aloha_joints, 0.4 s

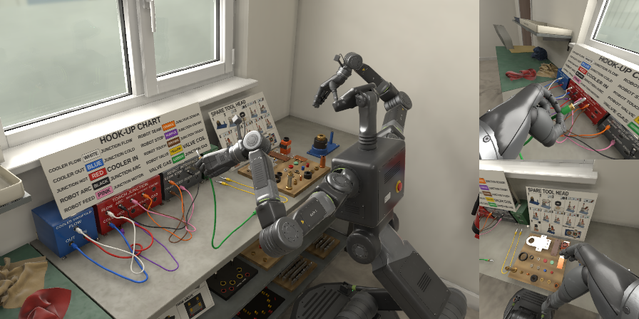R joints 143 72 -88 101 -58 95 -121, 394 -280 332, -27 55 -79, 94 -3 -34, 96, tips 15 -12 123, 21 106 124, 4 106 125, -13 107 122, -28 104 102. L joints 120 95 -68 126 -117 94 -69, 428 475 294, 70 -16 -69, -26 -97 -3, 0, tips 18 -38 107, 19 -53 109, 7 -45 63, -10 -43 55, -22 -42 51. Torso joints 169. Base. Camera -438 1335 974, 56 -68 -47, -76 -65 2
[2.103, 1.655, -1.195, 2.203, -2.045, 1.638, -1.209, 0.00, 0.018, -0.038, 0.107, 0.019, -0.053, 0.109, 0.007, -0.045, 0.063, -0.010, -0.043, 0.055, -0.022, -0.042, 0.051, 2.499, 1.251, -1.536, 1.762, -1.015, 1.662, -2.115, 1.00, 0.015, -0.012, 0.123, 0.021, 0.106, 0.124, 0.004, 0.106, 0.125, -0.013, 0.107, 0.122, -0.028, 0.104, 0.102, 0.169, 0.000, 0.000, 0.000]

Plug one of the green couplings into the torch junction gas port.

[1.976, 1.376, -1.360, 1.956, -2.165, 1.850, -1.169, 0.00, 0.022, -0.064, 0.086, 0.026, -0.028, 0.087, 0.007, -0.045, 0.063, -0.010, -0.043, 0.055, -0.022, -0.042, 0.051, 2.489, 1.255, -1.542, 1.769, -1.018, 1.653, -2.119, 1.00, 0.015, -0.012, 0.123, 0.021, 0.106, 0.124, 0.004, 0.106, 0.125, -0.013, 0.107, 0.122, -0.028, 0.104, 0.102, 0.173, 0.000, 0.000, 0.000]
